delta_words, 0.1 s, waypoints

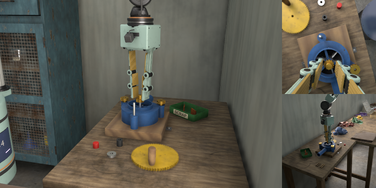R -2 270 889, 0 100 0, -79 0 61, 36. Base. Camera 407, 0 30 95, 100 -1 0

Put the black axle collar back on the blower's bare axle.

R up 15 near 1 tipaway 0 B500500500
